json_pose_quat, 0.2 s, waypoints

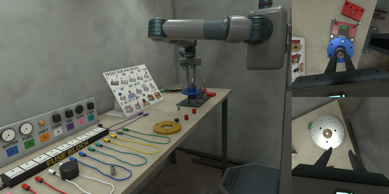R 631 -311 184, 0 0 -100, -50 -86 0, 69. L 449 68 133, 0 0 -100, -95 -31 0, 26. Base. Camera -61 1304 394, 56 -79 -24, -82 -56 -9
{"right": {"position": [0.631, -0.311, 0.184], "rotation": [0.002, 0.966, -0.260, 0.000], "gripper": 0.069}, "left": {"position": [0.449, 0.068, 0.133], "rotation": [0.000, 0.809, -0.588, -0.002], "gripper": 0.026}, "base": [0.000, 0.000, 0.000]}

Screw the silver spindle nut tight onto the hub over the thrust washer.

{"left": {"position": [0.448, 0.068, 0.133], "rotation": [0.001, 0.734, -0.679, 0.002], "gripper": 0.000}}
